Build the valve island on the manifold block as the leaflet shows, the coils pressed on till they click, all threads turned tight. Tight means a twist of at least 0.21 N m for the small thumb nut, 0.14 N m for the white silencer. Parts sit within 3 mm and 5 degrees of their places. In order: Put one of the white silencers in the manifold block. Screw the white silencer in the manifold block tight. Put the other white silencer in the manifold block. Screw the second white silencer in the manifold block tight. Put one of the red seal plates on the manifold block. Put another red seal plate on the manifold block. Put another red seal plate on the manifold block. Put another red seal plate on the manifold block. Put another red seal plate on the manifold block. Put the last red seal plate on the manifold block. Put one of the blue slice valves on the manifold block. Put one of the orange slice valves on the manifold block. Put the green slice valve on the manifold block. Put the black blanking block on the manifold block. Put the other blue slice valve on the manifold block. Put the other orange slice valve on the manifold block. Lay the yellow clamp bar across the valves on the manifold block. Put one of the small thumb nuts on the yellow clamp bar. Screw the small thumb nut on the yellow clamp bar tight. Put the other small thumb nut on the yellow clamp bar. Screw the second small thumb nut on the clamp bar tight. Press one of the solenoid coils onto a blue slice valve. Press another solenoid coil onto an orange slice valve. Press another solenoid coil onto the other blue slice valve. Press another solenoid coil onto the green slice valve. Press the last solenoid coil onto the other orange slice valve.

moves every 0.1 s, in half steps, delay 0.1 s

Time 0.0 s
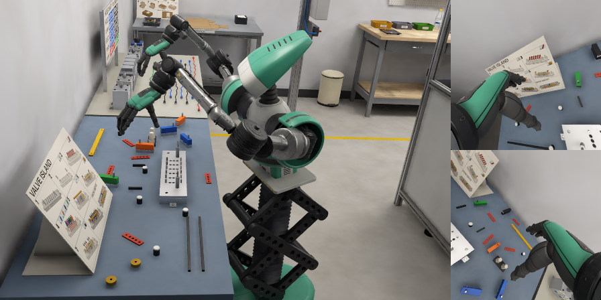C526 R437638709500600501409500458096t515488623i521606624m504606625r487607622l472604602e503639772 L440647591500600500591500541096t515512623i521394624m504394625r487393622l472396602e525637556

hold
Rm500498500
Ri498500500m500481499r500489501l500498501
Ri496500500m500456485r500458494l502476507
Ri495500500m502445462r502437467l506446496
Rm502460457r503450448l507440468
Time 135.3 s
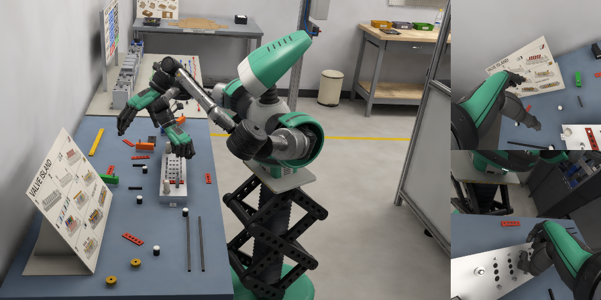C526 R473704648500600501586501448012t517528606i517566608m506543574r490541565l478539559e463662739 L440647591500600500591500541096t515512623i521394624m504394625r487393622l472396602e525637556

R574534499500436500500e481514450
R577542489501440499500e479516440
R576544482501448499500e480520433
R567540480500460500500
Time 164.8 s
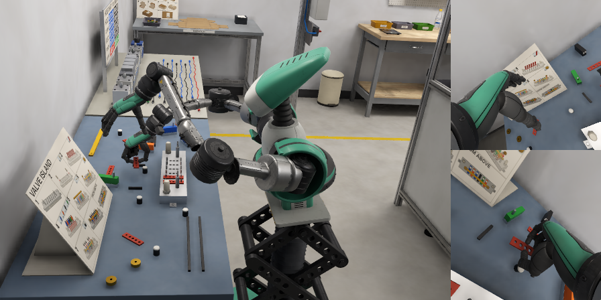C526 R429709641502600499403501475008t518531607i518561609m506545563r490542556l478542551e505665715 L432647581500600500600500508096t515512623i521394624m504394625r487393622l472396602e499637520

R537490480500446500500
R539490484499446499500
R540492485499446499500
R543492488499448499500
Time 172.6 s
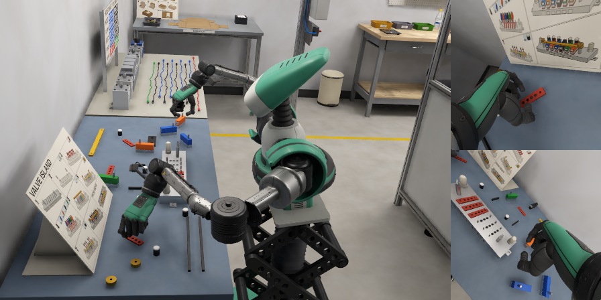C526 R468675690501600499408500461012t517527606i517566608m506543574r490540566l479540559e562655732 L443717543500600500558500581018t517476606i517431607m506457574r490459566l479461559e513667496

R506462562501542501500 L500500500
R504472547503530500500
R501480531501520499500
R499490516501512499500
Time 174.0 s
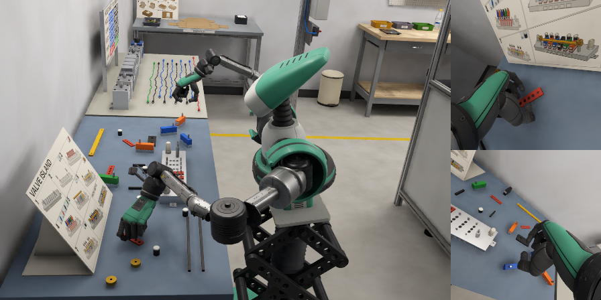C526 R469667704500600500400500491012t517527606i517566608m506543574r490540566l479540559e567653732 L442720543500600500558500581018t517476606i517430607m506456574r490459566l479461560e512668497

L500516500
L500510500
hold
L500502500
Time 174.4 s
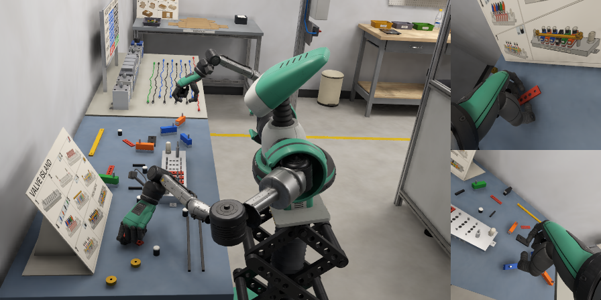C526 R469667704500600500400500491012t517527606i517566608m506543574r490540566l479540559e567653732 L442723543500600500559500581018t517476606i517430607m506456574r490459566l479461560e512670497

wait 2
Lt500497500i500502501
Lt500495500i500504501
Li500504501
Li500505500
Lt500498500i500505500
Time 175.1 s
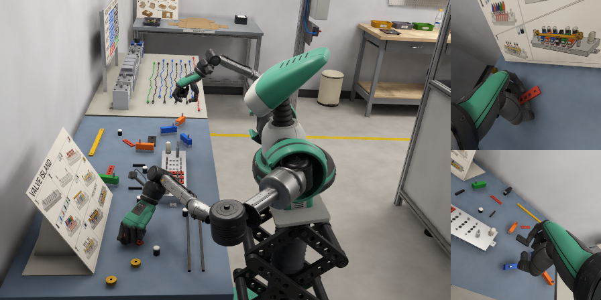C526 R469667704500600500400500491012t517527606i517566608m506543574r490540566l479540559e567653732 L442723543500600500558500581013t517472606i517433608m506456574r490459566l479461560e512670497

Li500505500
Lt500498500i500504500
Lt500497500
Lt500500499i500501499m500500499r500500499
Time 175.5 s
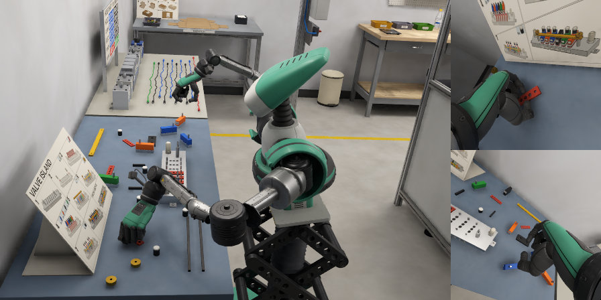C526 R469667704500600500400500491012t517527606i517566608m506543574r490540566l479540559e567653732 L442723543500600500559500581008t517470607i518438608m506456574r490459566l479461560e512670497

Lt501498498i501503498m500500497r500500497l500500498
L500500500t501496497i501505497
L500490500i501505498m500500497r500500497l501500497
L500480500t500495498i501506498m500500497r500500497l501499497
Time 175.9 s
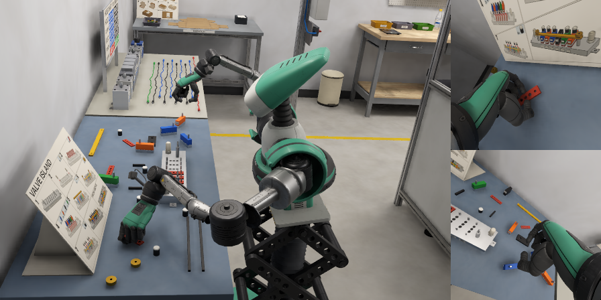C526 R469667704500600500400500491012t517527606i517566608m506543574r490540566l479540559e567653732 L442723543500600500559500581007t518469606i518438607m506456572r490460564l479461558e512670497

L500474500i501507498m500500497r500500497e499482499
L500472500m500500497r500500497l500500498
L500474500m500500497r500500497l500500498
L500478500
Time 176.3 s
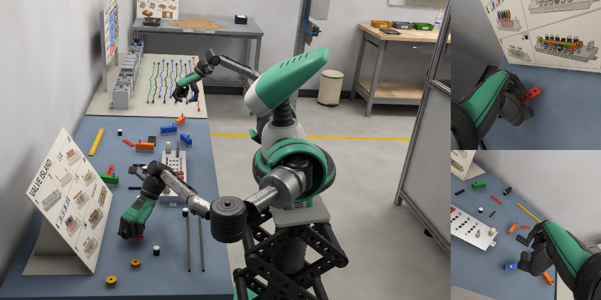C526 R469667704500600500400500491012t517527606i517566608m506543574r490540566l479540559e567653732 L442718543500600500559500581007t518469606i518438608m507456568r490460560l479460555e512667497

Lm500500497r500499497l500499498
L501496499
hold
Lm500499498r499499499l500499499
L499500504499502499500
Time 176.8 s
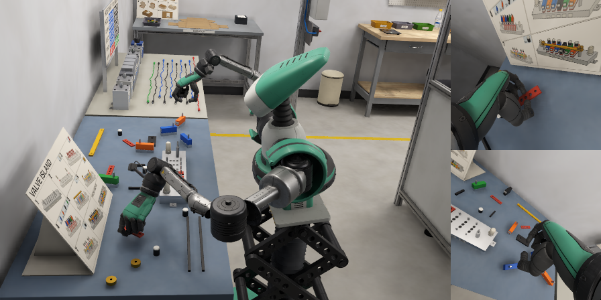C526 R469667704500600500400500491012t517527606i517566608m506543574r490540566l479540559e567653732 L442716542500600500559500581007t518469607i518438608m507456564r490459557l479460552e512666497

L491498519499512499500
L482494538500524500500r500499499l500499499
L476492559501536501500
L471490576500546500500
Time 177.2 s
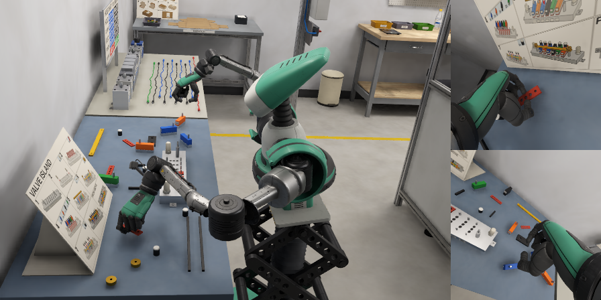C526 R469667704500600500400500491012t517527606i517566608m506543574r490540566l479540559e567653732 L441715546500600500565500576007t518469607i518438608m507455563r490458556l478458551e511666498

L469490585500552500500e473492530
L472490588501554501500e476490527
L479490586501554501500
L484490586500554500500
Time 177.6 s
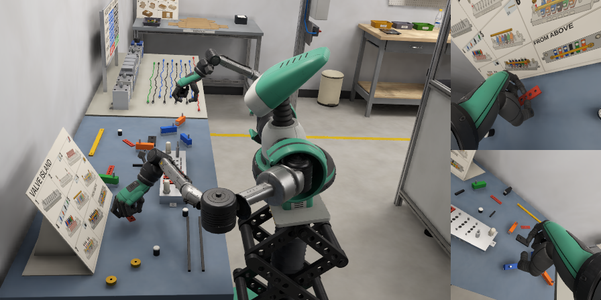C526 R469667704500600500400500491012t517527606i517566608m506543574r490540566l479540559e567653732 L435713564500600499588500548007t518469607i518438608m507455563r490457556l478458551e505665504

L488486584501554501500
L493488582501554501500
L498490582503554500500e485494522
L501490582503554500500
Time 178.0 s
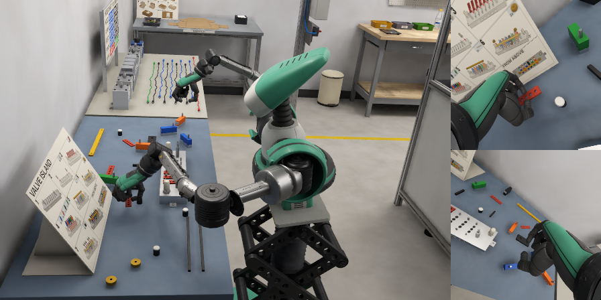C526 R469667704500600500400500491012t517527606i517566608m506543574r490540566l479540559e567653732 L432711581500600499599500510007t518469607i518438608m507455563r490457556l478458551e501665510

L507488579501554501500
L512490579501554501500
L518490578501552501500
L521490578501552499500
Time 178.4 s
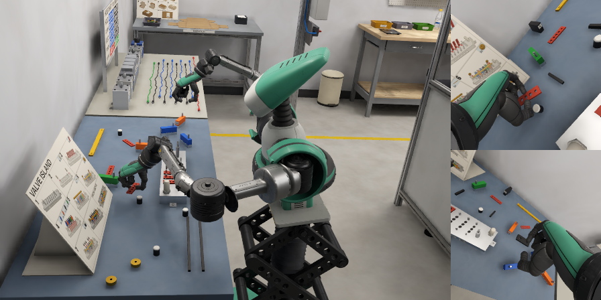C526 R469667704500600500400500491012t517527606i517566608m506543574r490540566l479540559e567653732 L434709599500600499596500471007t518469607i518438608m507455563r490457556l478458551e498665516

L526490575501554499500e486496530
L531488576501554501500
L535488575501554501500
L542490573501554499500t498496498i501507496
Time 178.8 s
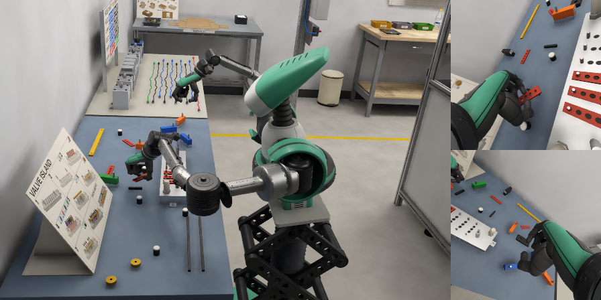C526 R469667704500600500400500491012t517527606i517566608m506543574r490540566l479540559e567653732 L439707615500600499577500437007t518469607i518438608m507455563r490457556l478458551e495664522

L546490571501554499500
L549490571500554500500
L554494571500554500500
L558496569501552501500
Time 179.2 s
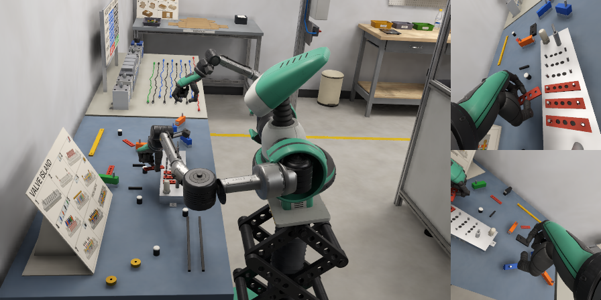C526 R469667704500600500400500491012t517527606i517566608m506543574r490540566l479540559e567653732 L449705630500600499546499411007t517469607i518438608m507455563r490457556l478458551e492666531

L557500562503548500500e492506544
L551502551501540499500
L537512536500528500500
L524520522500516500500
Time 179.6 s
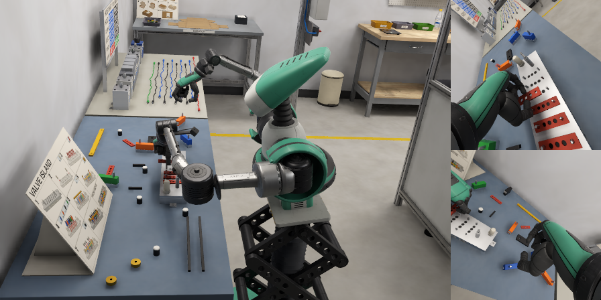C526 R469667704500600500400500491012t517527606i517566608m506543574r490540566l479540559e567653732 L460705643500600500513500401007t517469607i518438608m507455563r490457556l478458551e490667541

L510516509500508500500
hold
L501500499
hold
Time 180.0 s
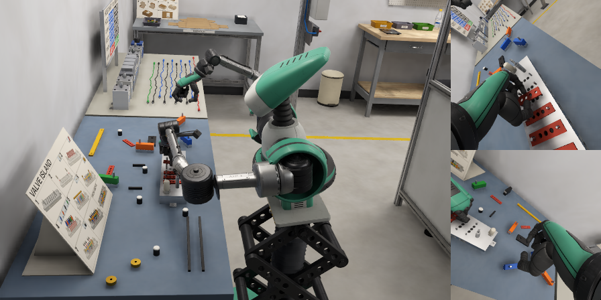C526 R469667704500600500400500491012t517527606i517566608m506543574r490540566l479540559e567653732 L464708646500600500505500400007t517469607i518438608m507455563r490457556l478458551e490669543

hold
hold
L501502499501498499500
L504504496500492497500
L505504494500490497500
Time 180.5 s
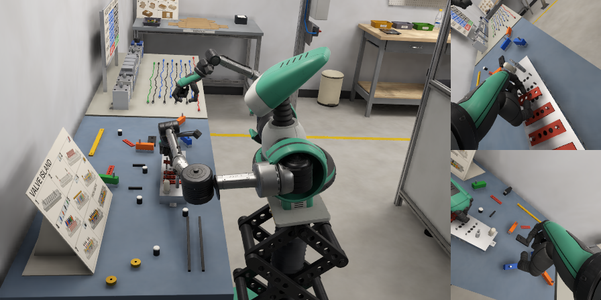C526 R469667704500600500400500491012t517527606i517566608m506543574r490540566l479540559e567653732 L464708646500600500506500400007t517469607i518438608m507455563r490457556l478458551e490669543

L504504496500492497500
L501504499
L500506500
L500508500
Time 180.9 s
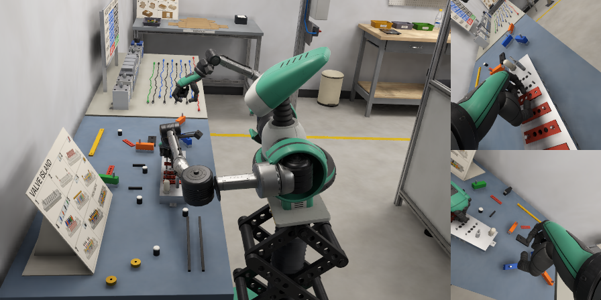C526 R469667704500600500400500491012t517527606i517566608m506543574r490540566l479540559e567653732 L465709645502600500511500401007t517469607i518438608m507455563r490457556l478458551e490670542

L501508499
L501508499
L500508500
L500510500
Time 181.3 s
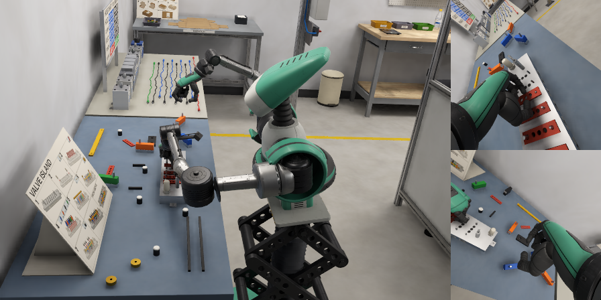C526 R469667704500600500400500491012t517527606i517566608m506543574r490540566l479540559e567653732 L465711645502600500511500401007t517469607i518438608m507455563r490457556l478458551e491670541

L501508499
L501508499t501496497
L501510499
L501510499
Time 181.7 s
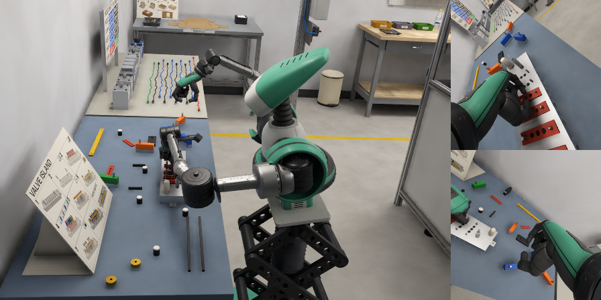C526 R469667704500600500400500491012t517527606i517566608m506543574r490540566l479540559e567653732 L464712645502600500511500401007t517469607i518438608m507455563r490457556l478458551e491671541

L500506500
hold
hold
hold
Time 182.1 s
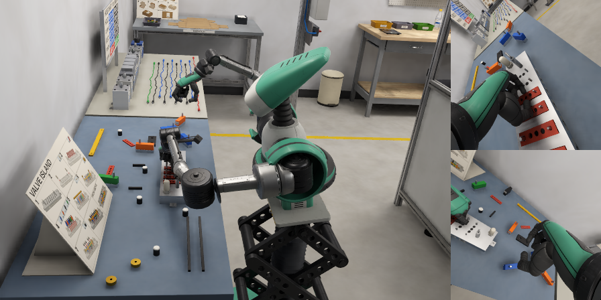C526 R469667704500600500400500491012t517527606i517566608m506543574r490540566l479540559e567653732 L465714645502600500511500401007t517469606i518438608m507455563r490457556l478458551e491672542

Lt500498499i501504498
Lt499500500i500501500
Lt500501500i500499500
Lt500502500i500498500
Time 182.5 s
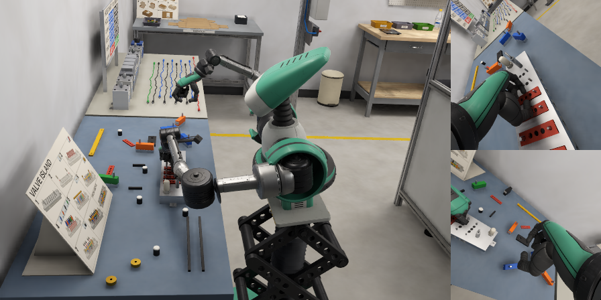C526 R469667704500600500400500491012t517527606i517566608m506543574r490540566l479540559e567653732 L465714645502600500511499401007t517469606i518438608m507455563r490457556l478458551e491672542

Lt500503501i500497500
Lt500504501
hold
Lt500504501
hold
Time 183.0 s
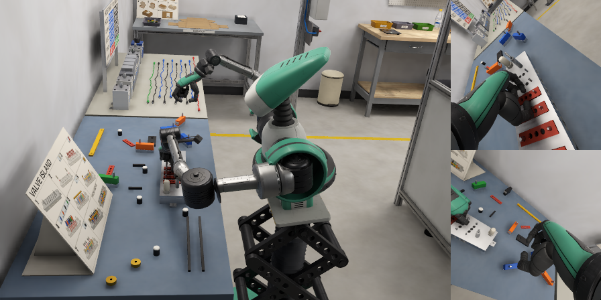C526 R469667704500600500400500491012t517527606i517566608m506543574r490540566l479540559e567653732 L465714645502600500511499401011t517471606i518435608m507455563r490457556l478458551e491672542

hold
L501492499t500503501
L501478499
L500456500t500501501i499499500m500500502r500501502l500501501
L500436500t500498500m500501506r500503503l501502504e496466499
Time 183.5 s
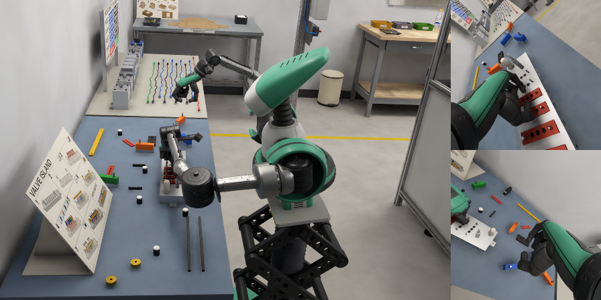C526 R469667704500600500400500491012t517527606i517566608m506543574r490540566l479540559e567653732 L465711645502600500511499401015t517474606i518435608m507455563r490457556l478458551e491671542

L501428501500500503500i500499500r500502506l500501503
L500428500m500500506l501502505
L500440500m500500506r500500503l500500503
L500458500r500500502l500500503
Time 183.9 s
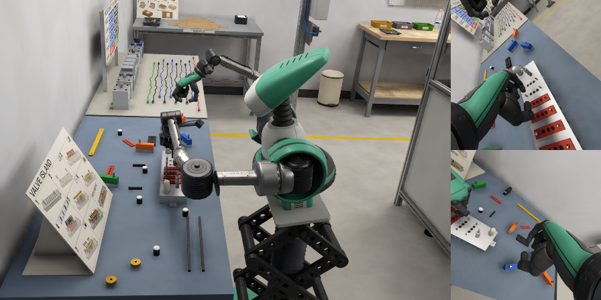C526 R469667704500600500400500491012t517527606i517566608m506543574r490540566l479540559e567653732 L465696645501600500511500401013t517472606i517434608m507456570r490460562l478460556e490664542

L500474500500500503500r500500502l500500502
L500486500r500500502
L500494500500500500500r500500502
Lr500500502l501500501
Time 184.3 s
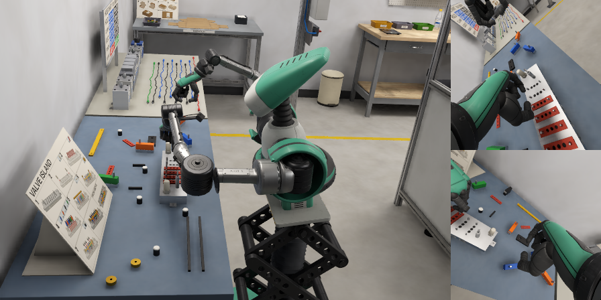C526 R469667704500600500400500491012t517527606i517566608m506543574r490540566l479540559e567653732 L465691645500600500511500401012t517472606i518434608m507456574r490460564l478460558e490661542

hold
hold
Ll500501501 B500499499
B500494496
L500500500 B501488493
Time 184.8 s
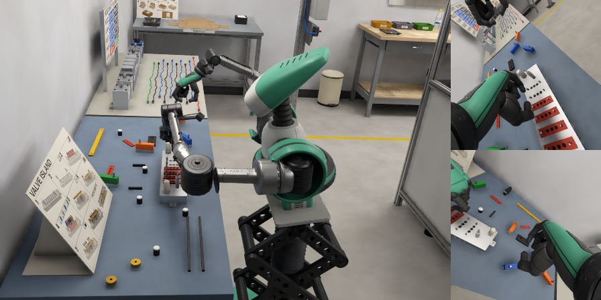C526 R470667704500600500400500492012t517527606i517566608m506543574r490540566l479540559e567653732 L465691646500600500511500401012t517472606i518434608m507456574r490460566l479461560e490661543

B501482489
B502476485
B502470481
B502464477
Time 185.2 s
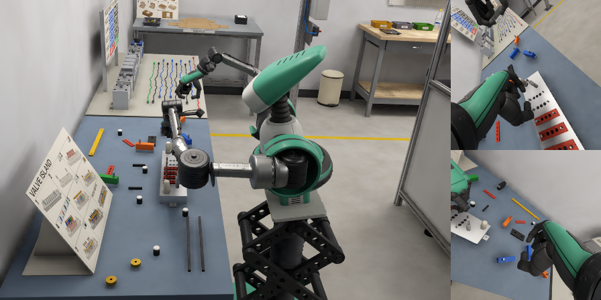C526 R472667716500600500400500495012t517527606i517566608m506543574r490540566l479540559e570653739 L465691658500600500507500400012t517472606i518434608m507456574r490460566l478461560e487661553

B502459474
B502454471
B502451468
B502447466
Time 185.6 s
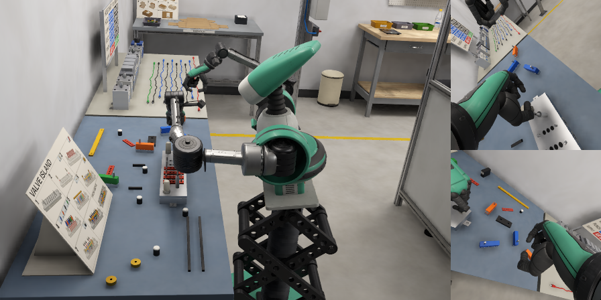C526 R479667741500600500400500503012t517527606i517566608m506543574r490540566l479540559e578653756 L467691684500600500499500400012t517472606i518434608m507456574r490460566l478461560e481661576

B503444464
B503441463
B502440462
B502439461
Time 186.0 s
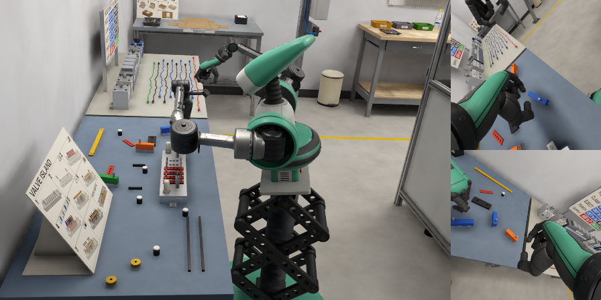C526 R491667775500600500401500514012t517527606i517566608m506543574r490540566l479540559e591653777 L473692719500600500489500401012t517472606i518434608m507456574r490460566l478461560e476661609

B503439461
B503439461
B502440462
B502442463
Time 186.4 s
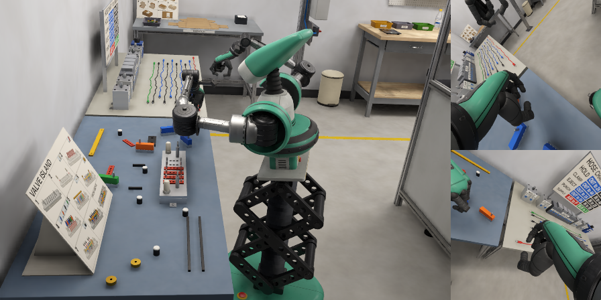C526 R509667809500600500403500525012t517527606i517566608m506543574r490540566l479540559e608653800 L484692755500600500477500403012t517472606i518434608m507456574r490460566l478461560e474661646

B502445465
B502448467
B502451469
B503456472
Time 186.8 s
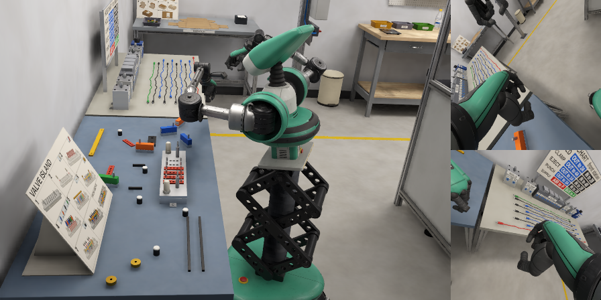C526 R527667837500600500406500535012t517527606i517566608m506543574r490540566l479540559e625653819 L498692786500600500468500405012t517472606i518434608m507456574r490460566l478461560e476661679

B503461475
B502466478
B501471482
B501477486
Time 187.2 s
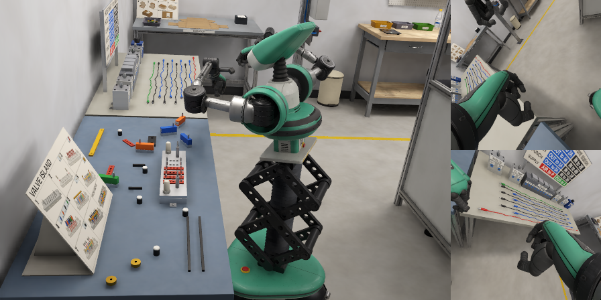C526 R542667856500600499409500541012t517527606i517566608m506543574r490540566l479540559e639653831 L509692807500600500461500408012t517472606i518434608m507456574r490460566l478461560e480661703

B501483489
B501490493
hold
hold
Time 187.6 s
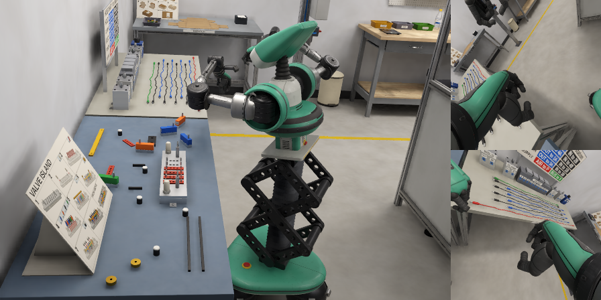C526 R548667863500600499410500544012t517527606i517566608m506543574r490540566l479540559e646653836 L514692815500600499458499409012t517472606i518434608m507456574r490460566l478461560e482661714

hold
hold
hold
hold
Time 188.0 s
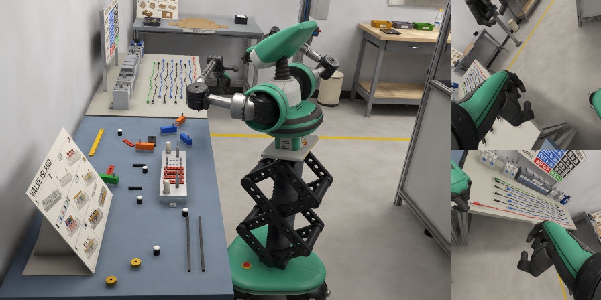C526 R548667862500600500410500544012t517527606i517566608m506543574r490540566l479540559e646653836 L514691814500600500458500409012t517472606i518434608m507456574r490460566l478461560e482661714

hold
hold
hold
hold
